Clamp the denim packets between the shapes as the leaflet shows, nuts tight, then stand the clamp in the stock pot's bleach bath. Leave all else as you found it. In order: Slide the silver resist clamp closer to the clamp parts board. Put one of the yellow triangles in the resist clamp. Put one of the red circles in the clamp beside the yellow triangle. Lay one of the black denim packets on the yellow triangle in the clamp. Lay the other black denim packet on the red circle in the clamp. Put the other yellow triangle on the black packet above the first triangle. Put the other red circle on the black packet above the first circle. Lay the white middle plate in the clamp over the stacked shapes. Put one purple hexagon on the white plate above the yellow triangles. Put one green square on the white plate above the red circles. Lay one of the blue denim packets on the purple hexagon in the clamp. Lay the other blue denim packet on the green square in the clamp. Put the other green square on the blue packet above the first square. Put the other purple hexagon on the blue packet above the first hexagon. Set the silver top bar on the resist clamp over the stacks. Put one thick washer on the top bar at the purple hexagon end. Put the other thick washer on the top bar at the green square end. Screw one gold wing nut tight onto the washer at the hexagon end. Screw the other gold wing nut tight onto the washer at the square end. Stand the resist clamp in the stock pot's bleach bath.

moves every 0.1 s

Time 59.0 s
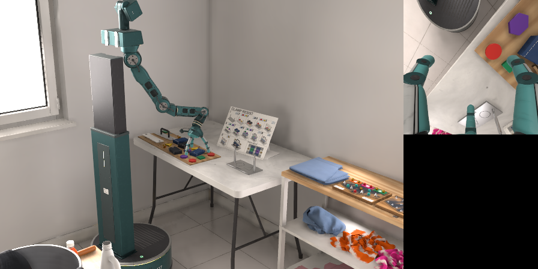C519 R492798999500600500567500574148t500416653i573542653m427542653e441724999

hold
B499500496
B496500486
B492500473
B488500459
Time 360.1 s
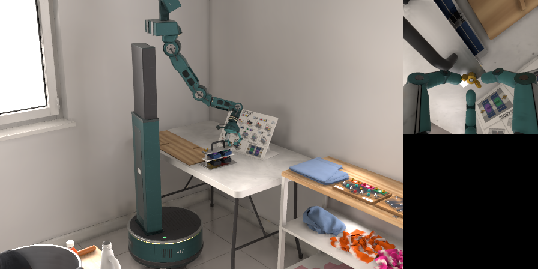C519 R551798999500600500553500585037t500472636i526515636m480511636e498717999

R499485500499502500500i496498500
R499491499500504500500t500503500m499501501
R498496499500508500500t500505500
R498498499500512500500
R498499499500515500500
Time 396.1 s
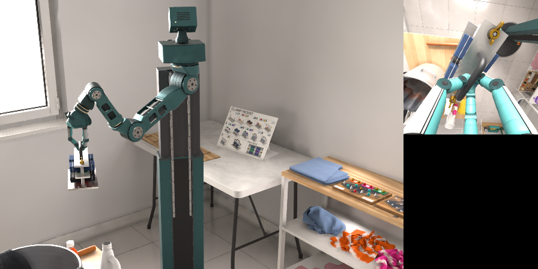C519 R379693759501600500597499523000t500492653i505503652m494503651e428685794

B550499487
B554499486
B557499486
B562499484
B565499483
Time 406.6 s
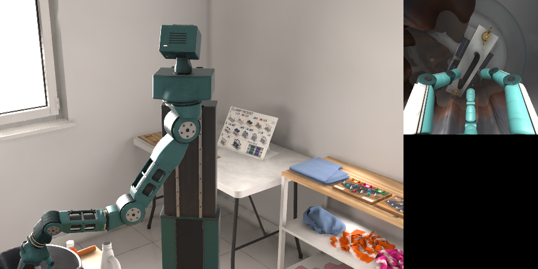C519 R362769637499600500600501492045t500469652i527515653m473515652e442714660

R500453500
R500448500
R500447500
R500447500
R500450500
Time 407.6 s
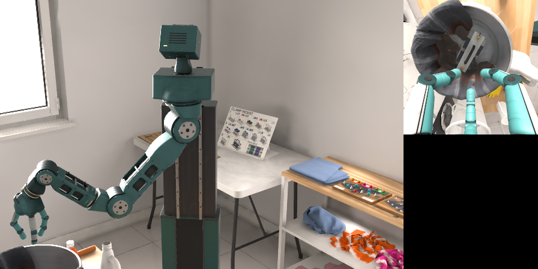C519 R362726637499600500600501492045t500469652i527515653m473515652e432705656

hold
R500500500
hold
hold
R498501500
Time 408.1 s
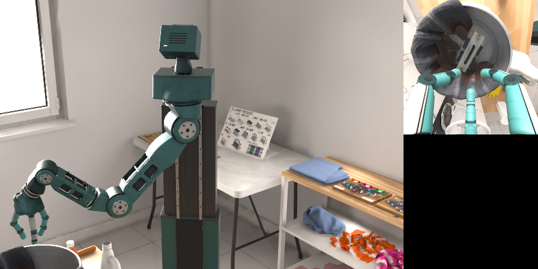C519 R362726637500600500600500492045t500469652i527515653m473515652e432705656

R497502499
R498502499
hold
hold
hold
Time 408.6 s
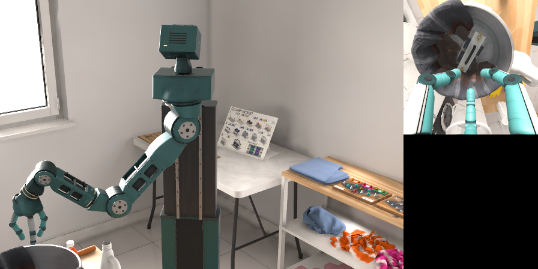C519 R361727637500600500600500492045t500469652i527515653m473515652e431705656

hold
hold
hold
hold
hold
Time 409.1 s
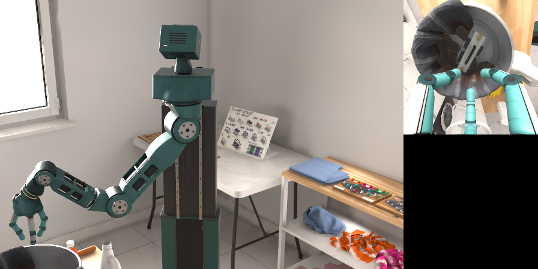C519 R361727637499600500600501492045t500469652i527515653m473515652e431705656

R500500500
hold
hold
hold
hold
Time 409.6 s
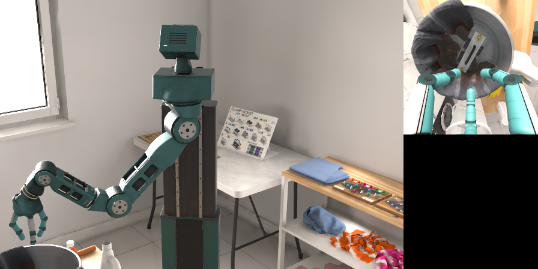C519 R361727637500600500600500492045t500469652i527515653m473515652e431705656

hold
hold
hold
hold
hold
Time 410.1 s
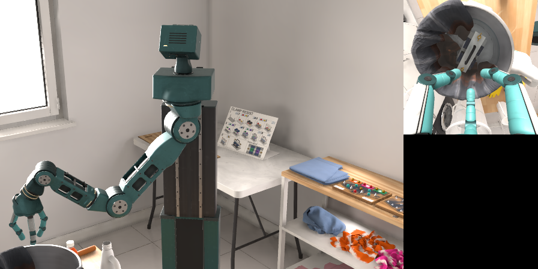C519 R361727637500600500600500492045t500469652i527515653m473515652e431705656

done
